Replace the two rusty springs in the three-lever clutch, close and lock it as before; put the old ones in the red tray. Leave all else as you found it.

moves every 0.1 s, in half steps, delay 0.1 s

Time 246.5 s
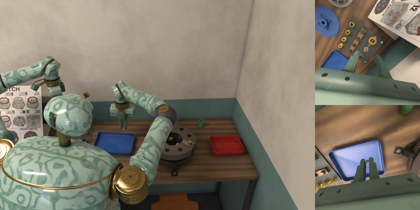C533 R461731542500600498600500492010e510671490 L385700546500600500455500589044e322661512

hold
R500500500
R499498498
R499502498
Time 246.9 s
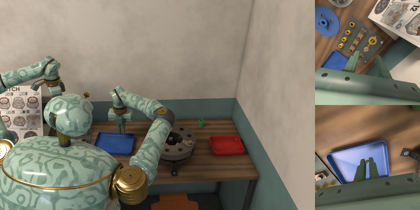C533 R459736543500600498600500492010e509675491 L385700546500600500455500589044e322661512

R502516499
R504532501
R503538501501498502500
R500534500
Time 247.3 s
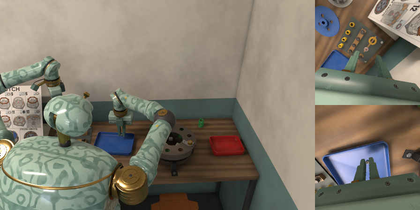C533 R460740543499600498600500492010e509677492 L385700546500600500455500589044e322661512

R499520498
hold
hold
R501500497
R501502497
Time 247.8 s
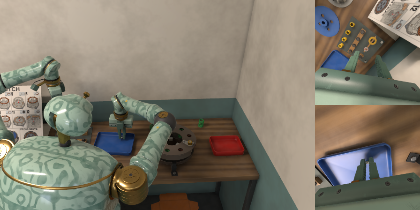C533 R459744543499600499600501493010e510680492 L384700546500600500455500589044e322661512

R500506500
R500506500
R499506498
R499506498
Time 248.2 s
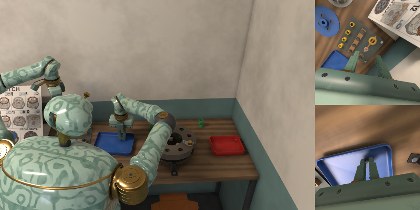C533 R460745543499600499600501493010e510681492 L384700546500600500455500589044e322661512

R499508498
R499498498
hold
R500498500
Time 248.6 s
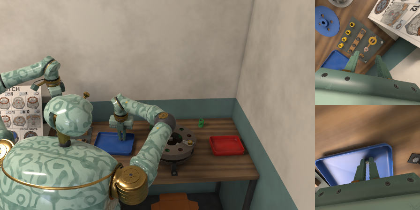C533 R459746542499600499600501493010e510681492 L385700546500600500455500589044e322661512

hold
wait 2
R500500500500500500509
hold
hold
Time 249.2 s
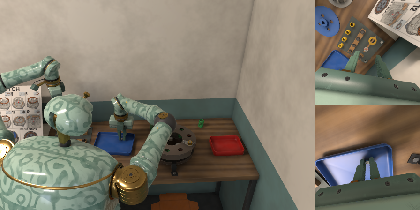C533 R460746543499600499600501493019e510681492 L385700546500600500455500589044e322661512

R499480498
R499454498
R499424498
R499400498
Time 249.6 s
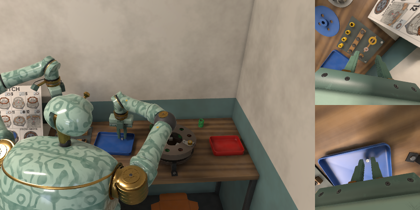C533 R459740543499600499600501493019e510676491 L385700546500600500455500589044e322661512

R510390492501504497500
R527394481499510498500
R553418464500524500500
R577450447500544500500
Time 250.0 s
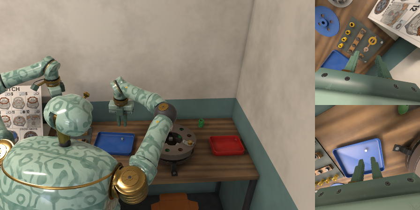C533 R463718540499600499599501488019e514664486 L384700546500600500455500589044e322661512

R593478436500556500500
R600492432498558501500
R602496431498556501500
R600498432497556499500
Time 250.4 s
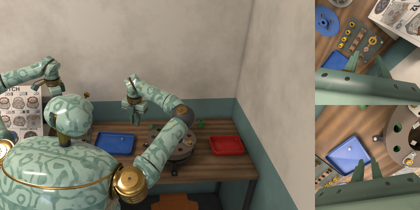C533 R480713529499600500590501456019e528663476 L385700546500600500455500589044e322661512

R599500430499556498500
R599500430499554498500
R581512444497544499500
R550530467497528499500
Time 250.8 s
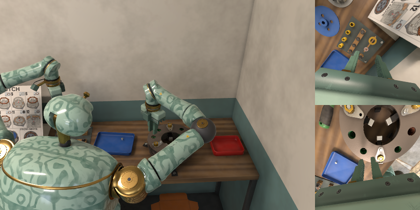C533 R500713515499600500566501425019e544665458 L384700546500600500455500589044e322661512

R522534484
hold
R501502497500502500500
hold
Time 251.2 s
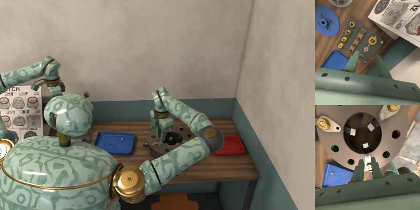C533 R507718511500600499556499417019e549669453 L385700546500600500455500589044e322661512

hold
R499506498
R499516498
R501522497
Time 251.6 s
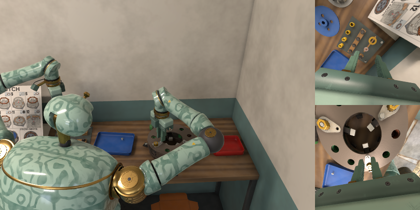C533 R507718511500600499555500417019e549669453 L385700546500600500455500589044e322661512

R501522497
R499516498
hold
hold
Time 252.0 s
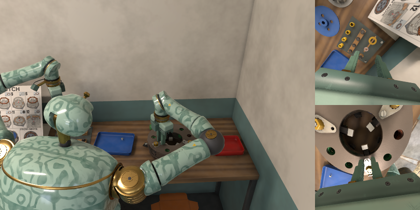C533 R507723511500600499555500417019e550671453 L385700546500600500455500589044e322661512

R500498500500500500490
hold
hold
R499500498500500500497
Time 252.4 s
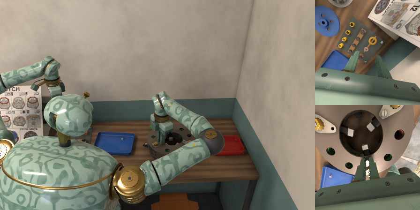C533 R507723511500600499555499417010e550671453 L385700546500600500455500589044e322661512

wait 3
R499496498
R499492498
R500480500
R500468500
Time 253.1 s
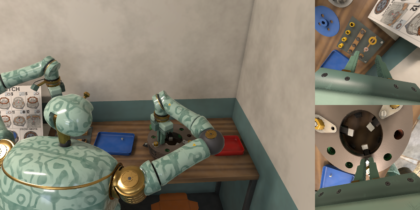C533 R507722511500600499555499417010e550671453 L385700546500600500455500589044e322661512

R499470498
hold
hold
hold
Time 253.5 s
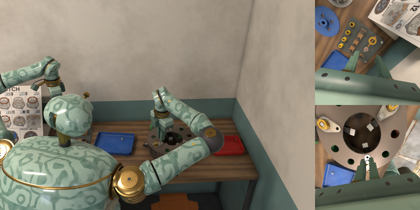C533 R507718511499600499555500417010e549669452 L385700546500600500455500589044e322661512

R454498526500476500500
R407496551500454500500
R385496565499444498500
R385496565500444500500
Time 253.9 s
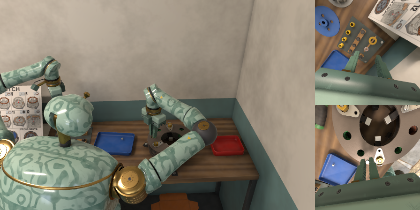C533 R492717519500600498575499434010e540666466 L384700546500600500455500589044e322661512

R386496563501442502500
R386498563501442502500
R384500563503442501500
R386506563503444501500
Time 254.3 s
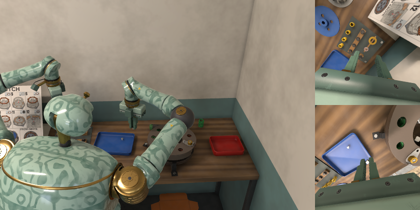C533 R472717531500600498593499464010e525664479 L385700546500600500455500589044e322661512

R400530554503456501500
R418560544503470501500
R439586533503484501500
R457590523
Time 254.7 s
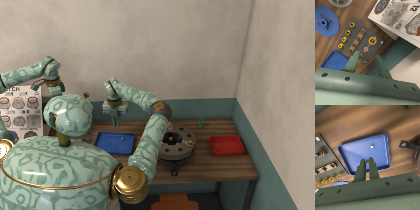C533 R452725541500600498600500492010e506668491 L384700546500600500455500589044e322661512

R478560511
R493522504
R500502500
R499500498500500500500
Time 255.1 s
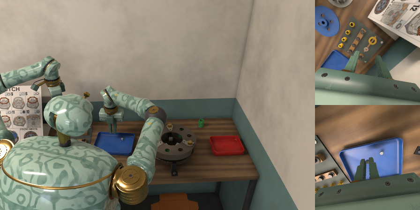C533 R448736544500600499600500493010e500675494 L385700546500600500455500589044e322661512

hold
hold
R501516502
R502532506
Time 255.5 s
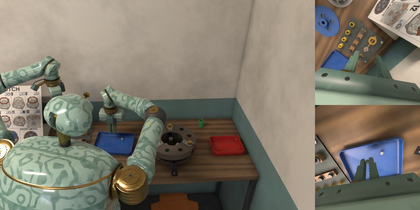C533 R448736544500600499600500493010e500675494 L384700546500600500455500589044e322661512

R501540504
R499534503
R500522500
R500512500
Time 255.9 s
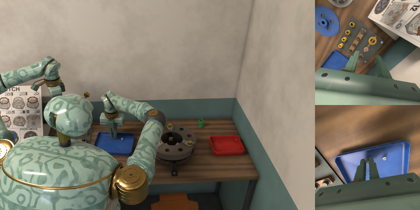C533 R448744545500600499600500493010e500680495 L385700546500600500455500589044e322661512

R499508498
R499506498
hold
hold
R499498498
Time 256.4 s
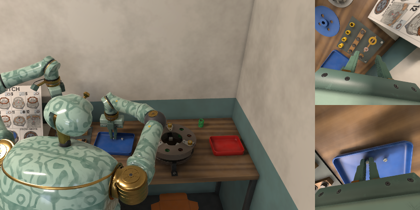C533 R448745545500600499600500493010e500681495 L384700546500600500455500589044e322661512

hold
hold
hold
R500498500500500500509
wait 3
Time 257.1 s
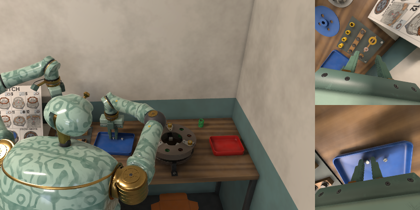C533 R448745545500600499600500493019e500681495 L384700546500600500455500589044e322661512

R499488498
R501462497
R502428499
R502400499
R511386494500496500500
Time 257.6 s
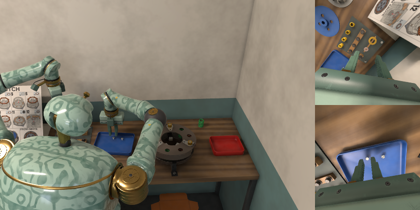C533 R449738545500600499600500493019e500677495 L385700546500600500455500589044e322661512

R535390484500488500500
R565412474500476500500
R595448463500464500500
R613478455497454499500
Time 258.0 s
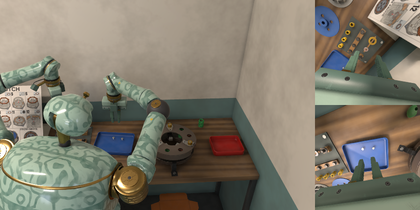C533 R455716542499600500600501502019e505663489 L384700546500600500455500589044e322661512

R621494452497452499500
R621500452499452498500
R621500452500452500500
R623500451498452501500
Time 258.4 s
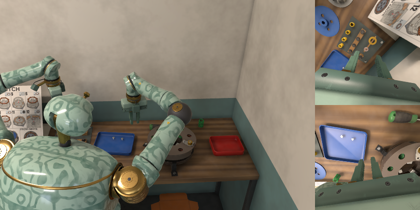C533 R479713533499600500594501535019e525660477 L385700546500600500455500589044e322661512

R623500451497452499500
R621500452499452498500
R621500452499452498500
R623500451499452498500
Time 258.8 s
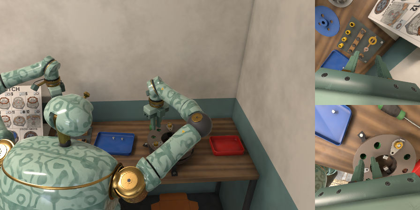C533 R505713524499600499577501564019e541661461 L385700546500600500455500589044e322661512

R623500451497452499500
R610506458497456499500
R577526471499470498500
R541536483499484498500
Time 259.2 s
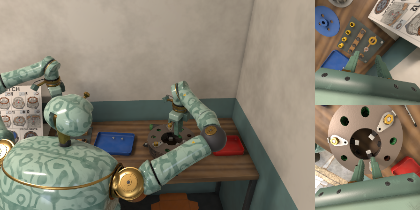C533 R529713514499600499551501586019e550663446 L385700546500600500455500589044e322661512

R516524493
hold
hold
R498508501500500500500
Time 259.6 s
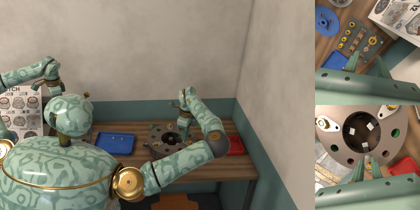C533 R534718512499600499545501590019e552666443 L384700546500600500455500589044e322661512

R498520501
R498526501
R498522501
R497512499
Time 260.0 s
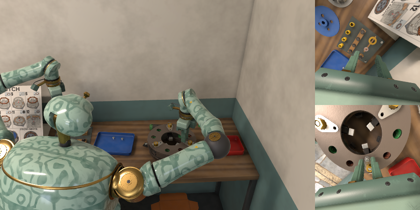C533 R534721513499600499545501590019e552667443 L385700546500600500455500589044e322661512

hold
hold
R500498500500500500490
hold
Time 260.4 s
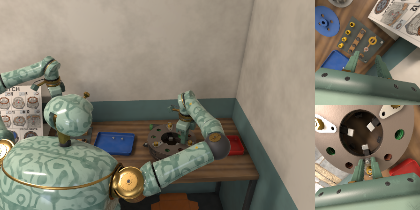C533 R534723512499600499545501590019e552668443 L385700546500600500455500589044e322661512

hold
R499500498500500500497
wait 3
R500494500
R500488500
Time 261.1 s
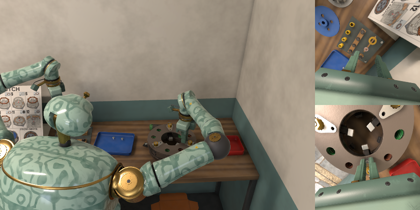C533 R534723513499600499545502590010e552668443 L385700546500600500455500589044e322661512

R499476498
R499468498
R499474498
hold
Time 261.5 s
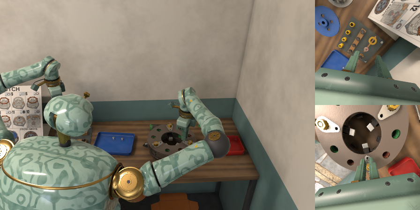C533 R534718513499600499544501590010e552666443 L385700546500600500455500589044e322661512

R500498500
hold
R492498501500502500500
R452498516500518500500
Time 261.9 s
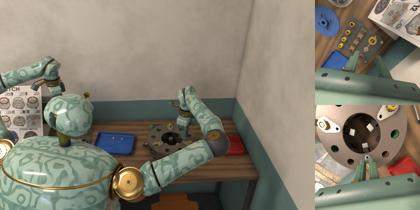C533 R534718513499600499545502589010e551666443 L385700546500600500455500589044e322661512

R407498530500534500500
R383498540500542500500
R380498539502544499500
R382496539503544501500
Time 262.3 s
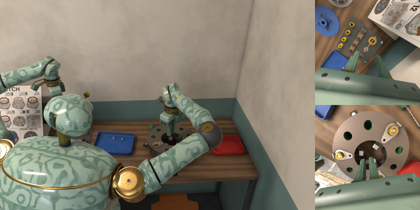C533 R515717519500600498565501576010e547664453 L384700546500600500455500589044e322661512

R382496539501544502500
R383496540501546502500
R381498541500546500500e431492573
R383496540500544500500
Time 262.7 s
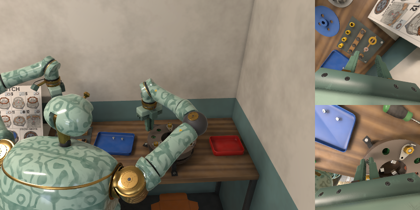C533 R491717527499600499586501552010e536663468 L385700546500600500455500589044e322661512

R382496539503544501500
R382498539503544501500
R383498540503544501500
R381502541500546500500
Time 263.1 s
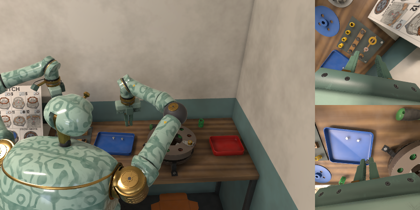C533 R463717537499600498598501518010e514663486 L385700546500600500455500589044e322661512

R387510539500544500500
R401536532503532501500
R423562527503520501500
R444582521
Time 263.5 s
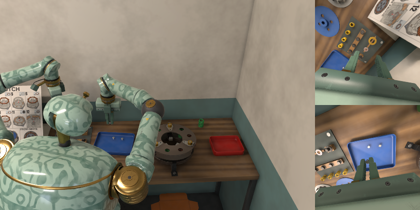C533 R444722543499600498600500495010e498666492 L384700546500600500455500589044e322661512

R461586515
R479558507
R492522502
hold
